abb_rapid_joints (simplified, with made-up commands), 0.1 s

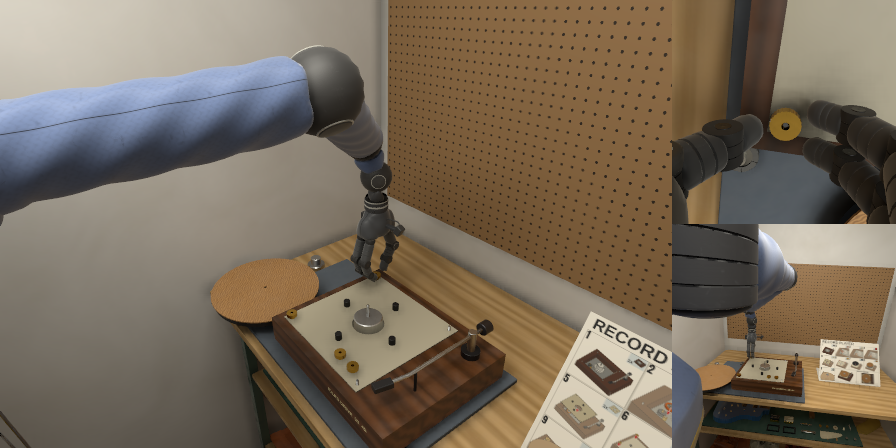R joints 95 24 -127 64 -60 19 -36, 956 -277 123, 0 0 -100, -99 17 0, 30, tips 0 -27 176, 15 26 178, -15 26 178. Torso joints 898. Base. Camera 121 -862 796, 67 58 -47, 63 -77 -5
MoveAbsJ [95.1,24.0,-126.8,64.4,-59.7,18.6,-36.3], v10, fine, tool0;
g_MoveTo 30.5;
Set_thumb [0.0,-27.1,176.3];
Set_index [15.2,26.0,178.2];
Set_middle [-15.2,25.8,178.4];
Set_torso [897.5];
Set_base [0.0,0.0,0.0];

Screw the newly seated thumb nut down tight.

MoveAbsJ [94.2,24.2,-125.6,63.8,-60.2,17.9,-41.9], v50, fine, tool0;
g_MoveTo 30.8;
Set_thumb [0.0,-27.3,177.1];
Set_index [15.2,26.0,178.1];
Set_middle [-15.2,25.9,178.3];
Set_torso [896.0];
Set_base [0.0,0.1,0.0];
